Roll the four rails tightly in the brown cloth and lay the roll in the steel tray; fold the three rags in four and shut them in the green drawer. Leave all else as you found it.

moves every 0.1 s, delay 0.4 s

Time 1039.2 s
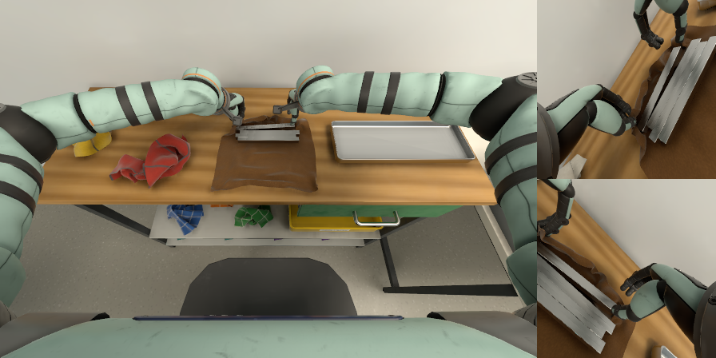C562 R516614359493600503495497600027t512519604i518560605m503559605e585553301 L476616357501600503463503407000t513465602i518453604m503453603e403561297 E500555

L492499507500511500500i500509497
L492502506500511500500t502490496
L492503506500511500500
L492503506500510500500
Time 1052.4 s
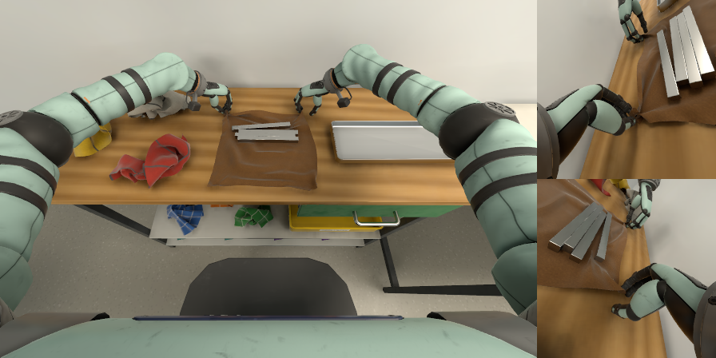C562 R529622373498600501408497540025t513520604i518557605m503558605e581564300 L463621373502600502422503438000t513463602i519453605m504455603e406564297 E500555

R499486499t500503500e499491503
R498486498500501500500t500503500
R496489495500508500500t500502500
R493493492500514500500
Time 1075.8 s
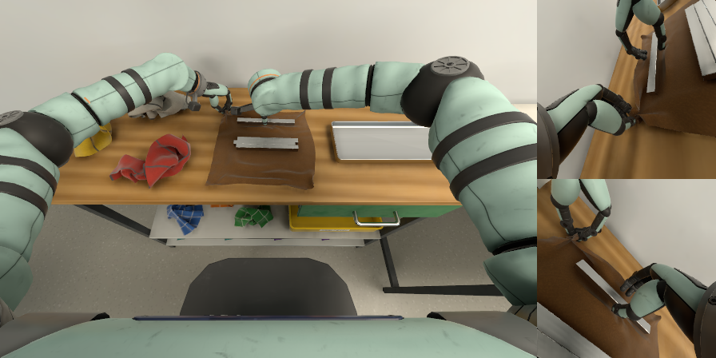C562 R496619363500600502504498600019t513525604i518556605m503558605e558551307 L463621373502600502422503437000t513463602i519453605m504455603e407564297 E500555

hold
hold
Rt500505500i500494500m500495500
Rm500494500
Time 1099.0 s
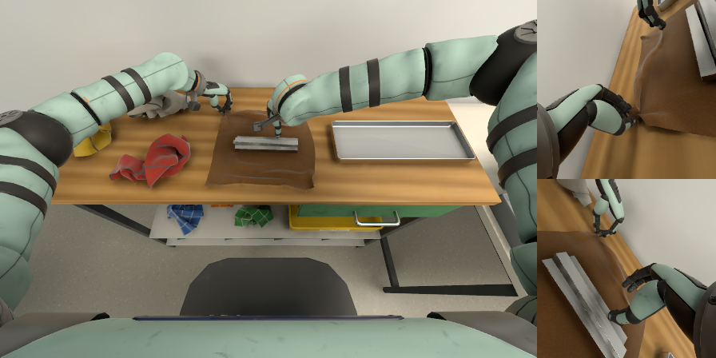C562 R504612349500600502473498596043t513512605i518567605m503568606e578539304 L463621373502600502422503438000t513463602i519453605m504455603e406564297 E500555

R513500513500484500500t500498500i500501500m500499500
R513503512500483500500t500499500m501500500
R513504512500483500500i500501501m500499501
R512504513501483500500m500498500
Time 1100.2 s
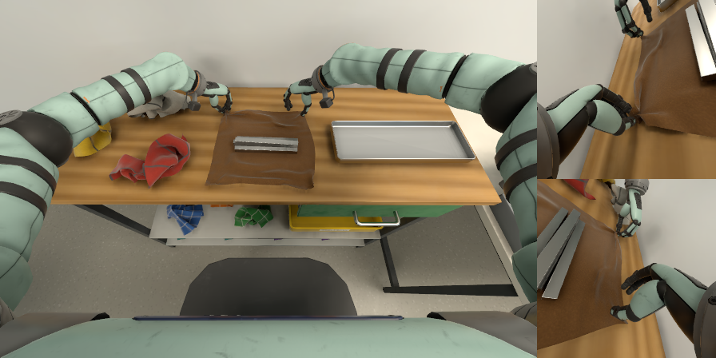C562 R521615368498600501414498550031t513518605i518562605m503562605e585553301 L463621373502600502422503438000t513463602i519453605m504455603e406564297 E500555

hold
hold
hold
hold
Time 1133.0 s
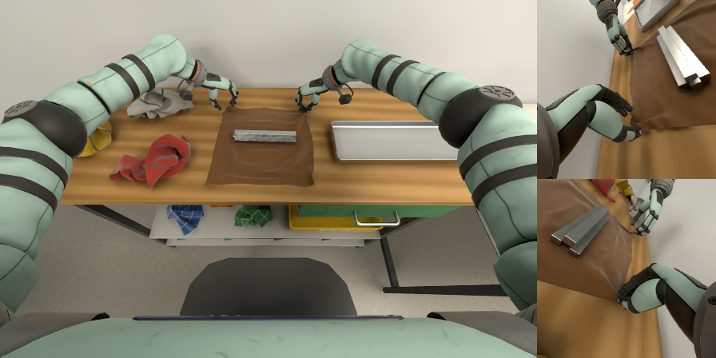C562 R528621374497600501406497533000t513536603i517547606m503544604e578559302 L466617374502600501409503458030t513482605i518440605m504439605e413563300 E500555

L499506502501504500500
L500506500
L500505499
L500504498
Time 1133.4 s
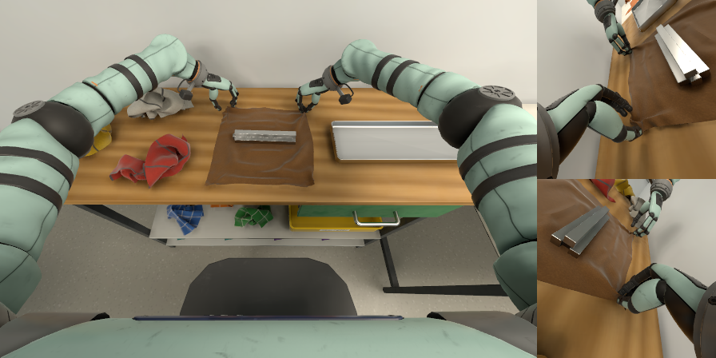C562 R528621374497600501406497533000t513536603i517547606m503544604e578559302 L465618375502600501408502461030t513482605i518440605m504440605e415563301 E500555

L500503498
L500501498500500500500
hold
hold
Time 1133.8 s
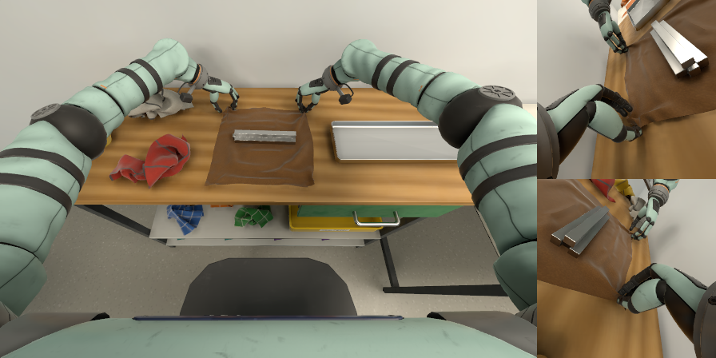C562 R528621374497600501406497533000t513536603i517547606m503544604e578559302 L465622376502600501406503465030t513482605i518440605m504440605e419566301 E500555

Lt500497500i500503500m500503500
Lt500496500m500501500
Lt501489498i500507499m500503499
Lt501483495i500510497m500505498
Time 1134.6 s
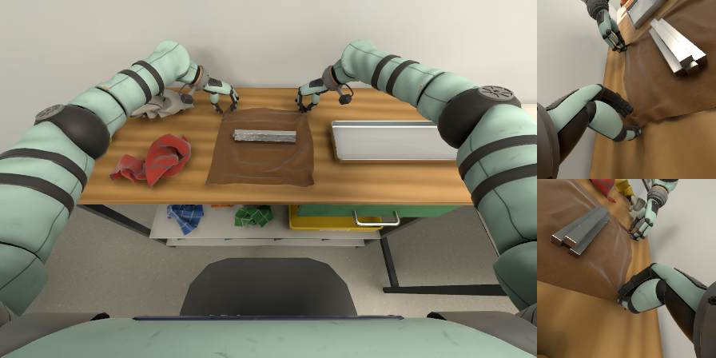C562 R528621374497600501406497533000t513536603i517547606m503544604e578559303 L465623376502600501406502465022t513478604i518445605m504442605e420566302 E500555

Lm500503500
Lt500497499i500505499m500503500
Lt500495499i499506499m500503500
Li499506498m500503500
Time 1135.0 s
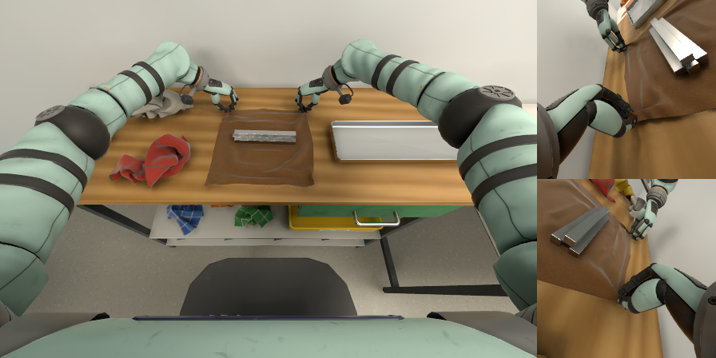C562 R528621374497600501406497533000t513536603i517547606m503544604e578559302 L465623376502600501406503465002t514464601i518451603m504448603e419566301 E500555

Lt501494498i499507498
Lt501493498m500503500
Li500508498
Lt501492497i500508497
L500498499t501491497i500509497m500502500
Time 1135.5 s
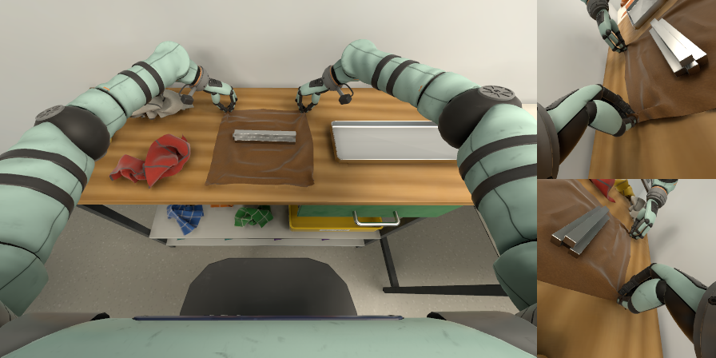C562 R528621374497600501406497533000t513536603i517547606m503544604e578559303 L465623376503600501406503465000t513464602i517452604m504453603e419566302 E500555

L500497498
L500495498
L500494498t501491496i499510496m500501499
R500498498 L500494498m500501499
L500494498
hold
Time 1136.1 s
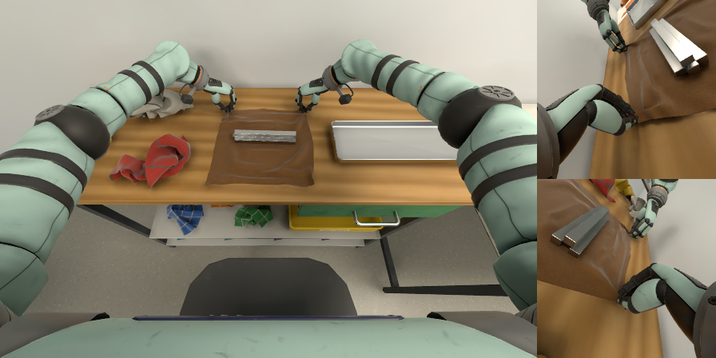C562 R528621374497600501406497533000t513536603i517547606m503544604e578559302 L465622376503600501406503465000t514464602i518452605m504455604e419566301 E500555

Lt501490496
hold
hold
hold
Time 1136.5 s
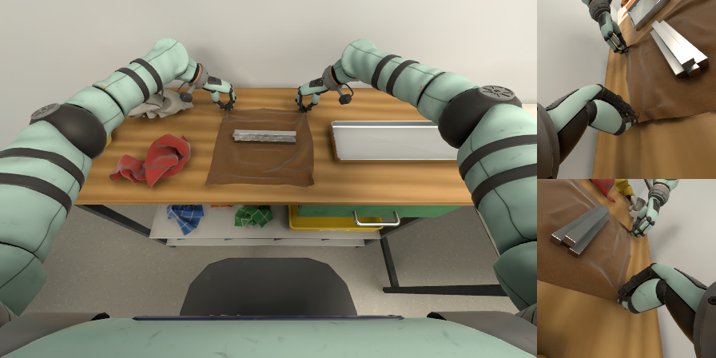C562 R528621374497600501406497533000t513536603i517547606m503544604e578559302 L465621376502600501407503465000t514464602i518452605m504456603e419565301 E500555

hold
L500498497
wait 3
R500493496504500500500 L500493496504501500500
R500489493508499500500 L501489493508501500500
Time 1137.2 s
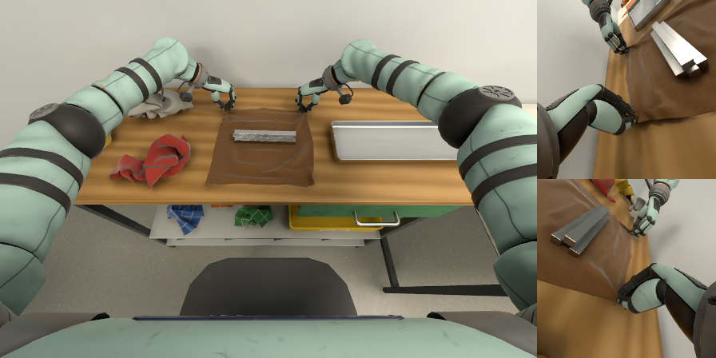C562 R528621374497600501406497533000t513536603i517547606m503544604e578559302 L465621376502600501406503465000t514464602i518452605m504456603e418565301 E500555

R500487491509498500500 L500488491509501501500
R500487491509498500500 L500488491509502500500e482495494
R500487491509498500500 L500488492509502500500
R500487491509498500500 L500488492509502500500
R500487490509498500500 L500489490509502500500
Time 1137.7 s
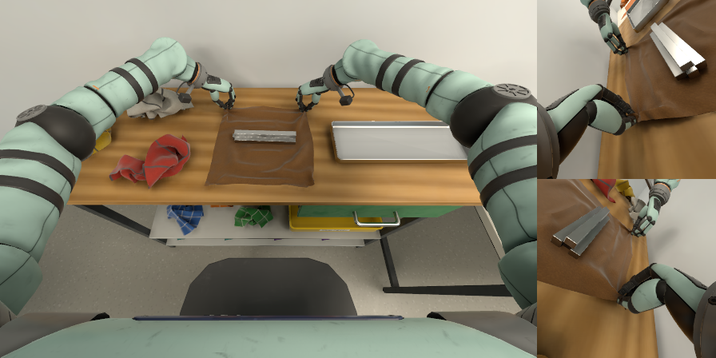C562 R528619373498600507405496532000t513536603i517547606m503544604e583557301 L465619375502600507406505466000t514464602i518452605m504456603e413565299 E500555

R500487488510498500500 L500488487510503501500
R500487486511497500500 L500487485510503501500
R500487485510497499500 L500487485510503501500
R501488485510497499500 L500488486511503501500
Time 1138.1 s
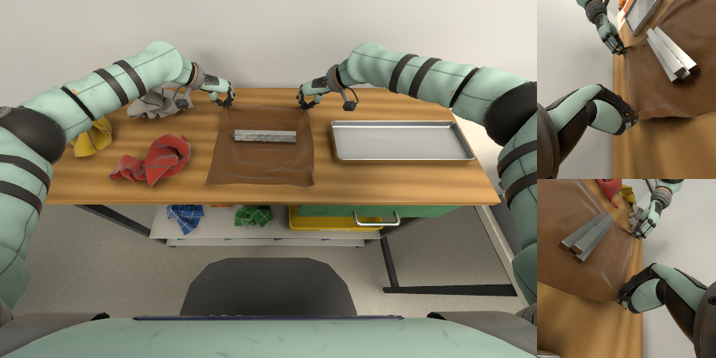C562 R528614370498598521405492529000t513536603i517547606m503544604e591553298 L465614372502598521405508469000t514464602i518452605m504456603e404562296 E500555

R501489486510497499500e510485494 L500489486510503501500
R500491484510497499500 L501491485509503501500
R500493482509497499500 L501494483509503501500
R499494481509497499500 L501495482509503502500
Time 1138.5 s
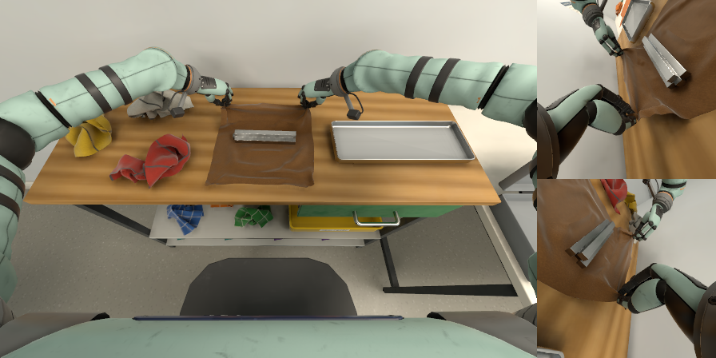C562 R528608365498593538403488523000t513536603i517547606m503544604e600546293 L465608367501593538404512475000t514464602i518452605m504456603e394560291 E500555

R499496481509497499500 L501495482509503502500
R500496482509497498500 L501495482509503501500
R501497482509498498500 L501496482509502502500
R500500482508498499500 L500499482508502502500
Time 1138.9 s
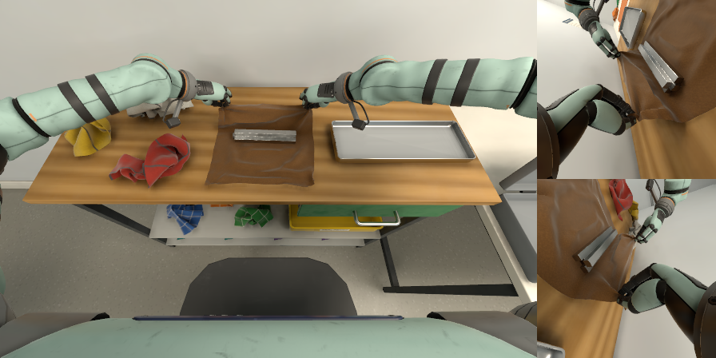C562 R528605359497587550402487517000t513536603i517547606m503544604e604541291 L465605361502587550403513481000t514464602i518452605m504456603e389559287 E500555

R500503484507497499500 L500503483506503502500
R500504484506497498500i500489495 L501505484506503502500
R500504484506498498500 L501505484506502502500
R500504483506498498500 L500505483506502502500
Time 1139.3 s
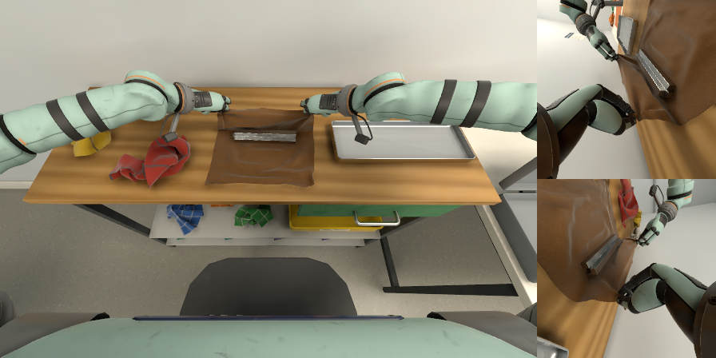C562 R528603351497578562401487511000t513536603i517547606m503544604e611550284 L466603354501578563402512487000t514464602i518452605m504456603e383562280 E500555

R501504484506498498500 L500504484506502502500
R501502490 L500502490
hold
R500499499
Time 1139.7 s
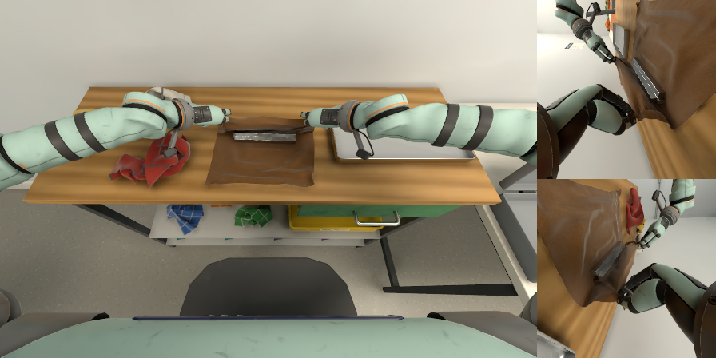C562 R528605346497573568401489507000t513536603i518546605m503544604e614555280 L466605348502573569401511491000t514464602i518452605m504456603e382566276 E500555

hold
hold
hold
R500498498
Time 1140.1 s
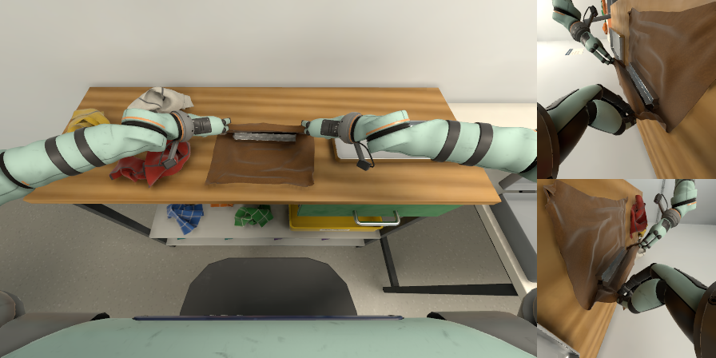C562 R528607342497569572401490505000t513537603i518547605m503545604e616559277 L465607344502569572401510493000t514464602i518452605m504456603e380569274 E500555

R500499498
hold
hold
hold
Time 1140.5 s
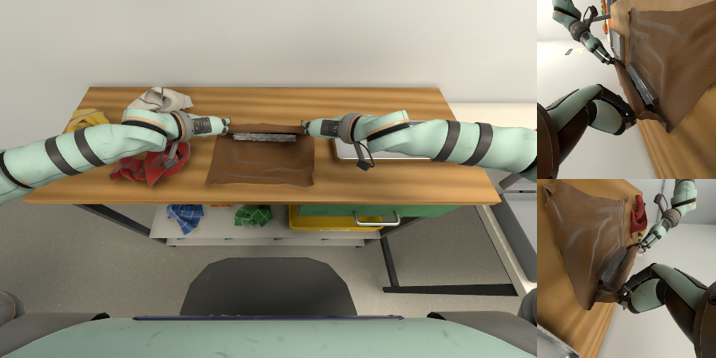C562 R528607342497569572401490505000t513536603i518547605m503545604e616559277 L466607344502569572401510493000t514464602i518452605m504456603e380569273 E500555

R500501495505499499500 L500501495505501502500
R500505492510497497500 L500505492510503504500
R500506491512497496500 L500507491511503504500
R500506491511497497500 L501506491511503503500
R500506492509498498500 L501506493509502503500
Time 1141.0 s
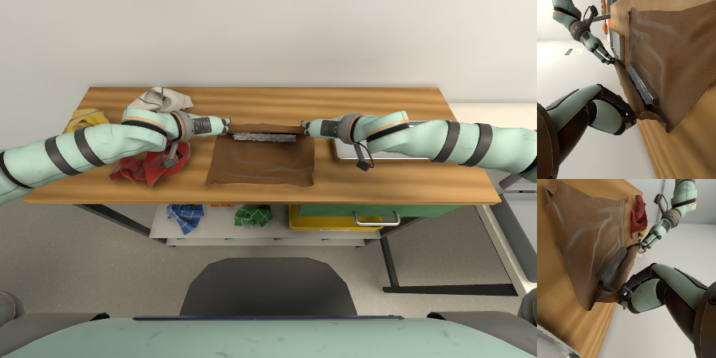C562 R528607342497569572401490505000t513536603i518547605m503545604e616559277 L465607344502569572401510493000t514464602i518452605m504456603e380569273 E500555

R499505494507499498500 L501505495507501502500
R498505496506500499500 L502504495506500501500
R498505496505499499500 L501505495505500501500
R499504495505499499500 L502505495505501501500
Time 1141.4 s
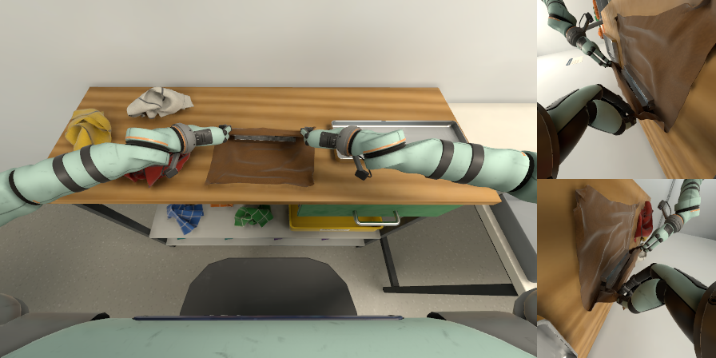C562 R528609339496558582400495499000t513537603i518546605m503545604e617567273 L466609341502557582400505499000t514464602i518452605m504456603e380576268 E500555

R499503495505500499500 L502504496505501502500
R499502496504500499500 L501502497
L500500498501500500500
hold
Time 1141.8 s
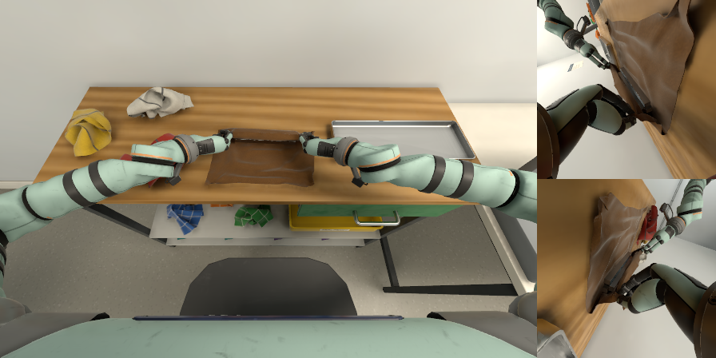C562 R527612337496550587400497497000t513537603i518546605m503545604e616574269 L466612340501550587400503500000t514464602i518452605m504456603e381582264 E500555

hold
hold
hold
hold
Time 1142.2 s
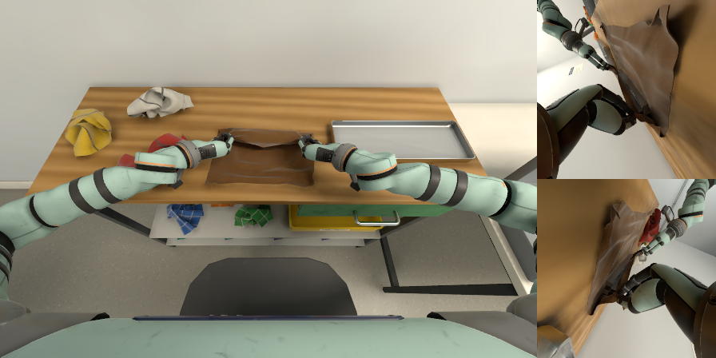C562 R527613336497545589400499497000t513537603i518546605m503545604e616577267 L467613339501546589400501501000t514464602i518452605m504456603e381585262 E500555

L501499500
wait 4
R500499499499500500500 L499499499
R501502499497500500500 L499502499498500500500
R501505498496500500500 L498505499495500500500
R501507498495500500500 L498506498494500500500
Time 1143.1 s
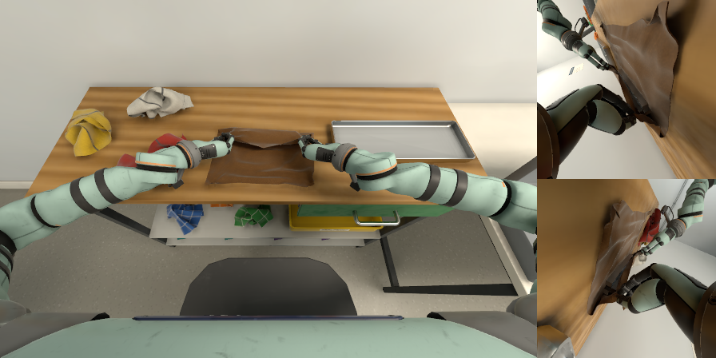C562 R527613336497545589400499497000t513537603i518546605m503545604e616577267 L467613339502545589400501501000t514464602i518452605m504456603e382585262 E500555

R501507498494500500500 L499506498495500500500
R501505499494500500500 L499506499494500500500
R501505501494500499500 L499504501494500500500
R501504502494500499500 L499503502494500500500
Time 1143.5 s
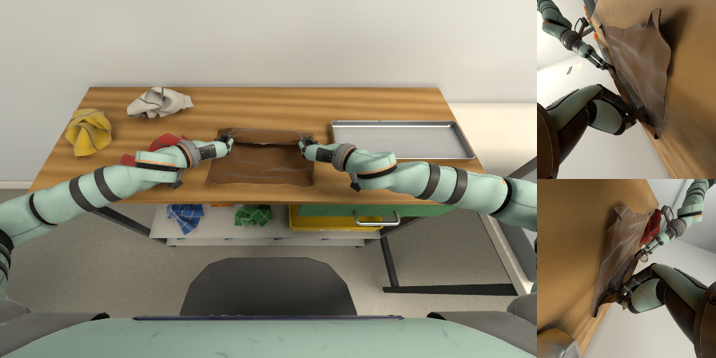C562 R527615336497549587400498497000t513537603i518546605m503545604e616576268 L466615339501550587400501501000t514464602i518452605m504456603e381584263 E500555

R501504501493500500500 L499504501494500500500
R500503501493500500500 L500503501494500500500
R500503501494500500500 L499502501494500500500
L499501500
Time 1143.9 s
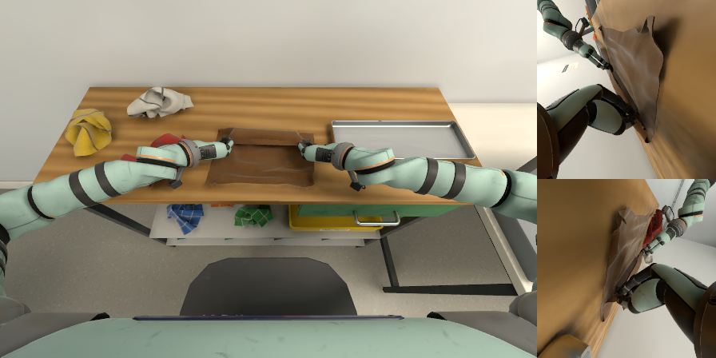C562 R527619336497557582400499497000t513537603i518546605m503545604e615574270 L466619339501557582400501501000t514464602i518452605m504456603e381581266 E500555

R501499499
L500499499
hold
L501498499
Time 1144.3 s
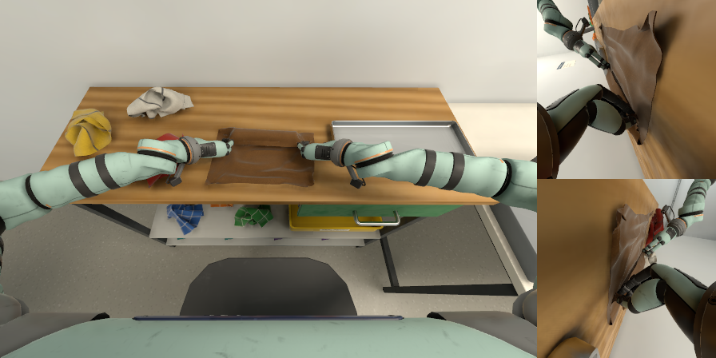C562 R527621337497564577400498497000t513537603i518546605m503545604e614570274 L465621340501564577400501501000t514463602i518452605m504456603e381577269 E500555

R499496497504499500500 L502496497503500500500
R498492496508499500500 L503493496507500500500
R498491495509500500500 L504490495510500500500
R498491495509501500500 L504490495510500500500
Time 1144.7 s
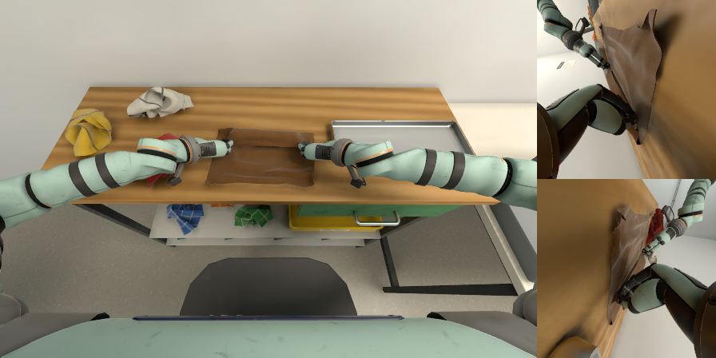C562 R528621337497564577400498497000t513537603i518546605m503545604e615570274 L465621340501564577400501501000t514463602i518452605m504456603e381577270 E500555

R498491497508500500500 L502491497508500500500
R499492499507500500500 L501492499506500500500
R498492499506500500500 L502492500506500500500
R498493499505500500500 L502493500506500500500
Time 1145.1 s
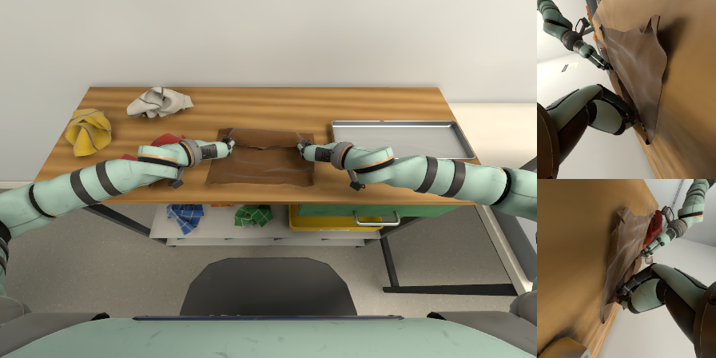C562 R527618336496556583400498497000t513537603i518546605m503545604e615573271 L467618339502556583400501501000t514463602i518452605m504456603e381581266 E500555

R499495499504500500500 L501495499
R500497499
hold
hold
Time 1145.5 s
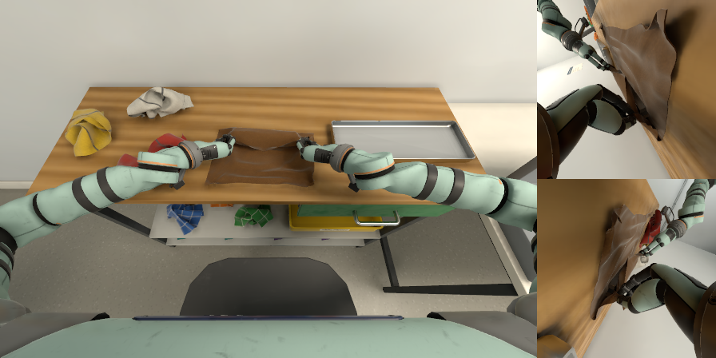C562 R526615336496548588400499497000t513537603i518546605m503545604e615577268 L467615339502547588400501501000t514463602i518452605m504456603e382585263 E500555

hold
hold
R500499499
hold
R500499500
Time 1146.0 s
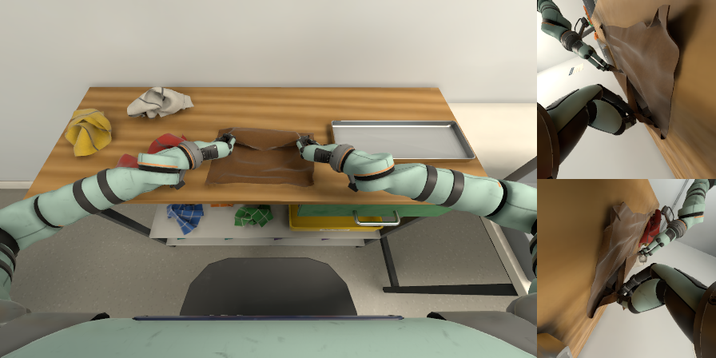C562 R526614336496545589400499497000t513537603i518546605m503545604e615578268 L468614339502546589400501501000t514463602i518452605m504456603e382586263 E500555

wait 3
R500501498498500500500 L500502499499500500500
R500504498497500500500 L500505498497500500500
R500506498496500500500 L501505498496500500500
R499506498496500500500 L501505498496500500500
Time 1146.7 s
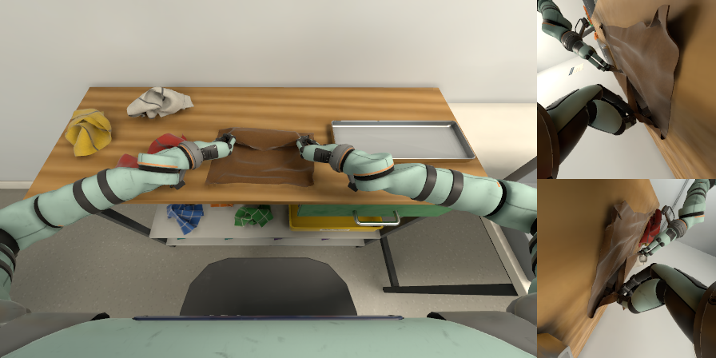C562 R526614336497545589400499497000t513537603i518546605m503545604e615578268 L468614339502546589400501501000t514463602i518452605m504456603e382586263 E500555

R499506498496500500500 L500506498496500500500
R500505498496500500500 L500505498497500500500
R500502498
hold
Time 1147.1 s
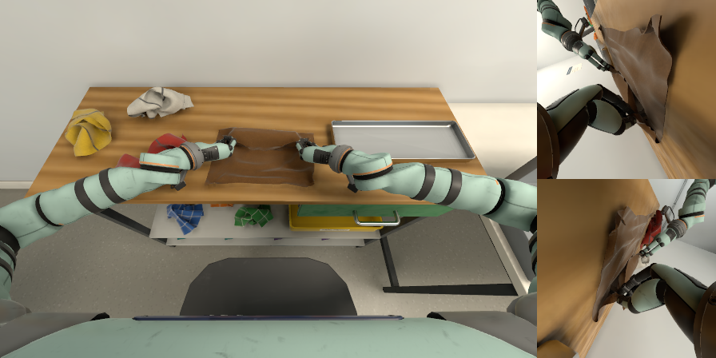C562 R526617336497550587400499497000t513537603i518546605m503545604e615578268 L468617338502550587400501501000t514463602i518452605m504456603e382585263 E500555

L500499499
hold
Lt501491496
Rt501506497i499493497m500500499 Lt500495498i500507498m500498501
Rt500497500i499501499m500504500 Lt499504501i500501500m500494502
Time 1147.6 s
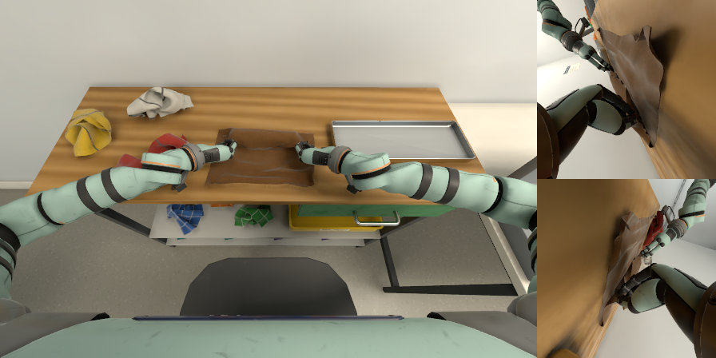C562 R526619335497553585400499497000t513537603i518546605m503545604e614577269 L468619338502553585400501501000t514463602i518452605m504456603e382585264 E500555

Rt500490502i500506500m500508501 Lt499510502i500496500m500492502
Rt500489502i500506500 Lt499511502i500495500m500493502
Ri500506501
Rm500503501 Li500497501m500497501
Rt500494500i500506500m500505500 Lt500506500i500495500m500495500
Rm500505500 Lm500495500
